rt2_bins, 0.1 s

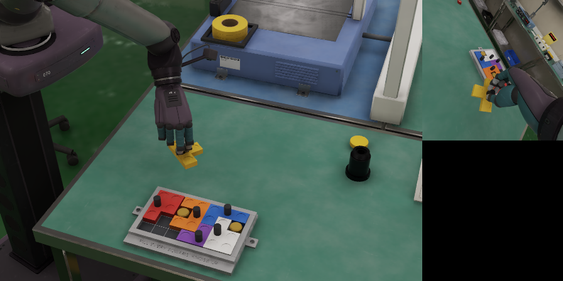R 458 61 105, -2 0 -100, 76 -65 -1, 7, tips 15 37 125, 22 59 124, 4 59 122, -10 40 66, -21 39 60. Base. Camera 1142 -744 980, -46 62 -63, 81 59 -2

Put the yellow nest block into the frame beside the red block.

0 132 114 128 128 129 142 255 128 128 128 128 128 128 128 128 128 128 128 128 128 128 128 128 128 128
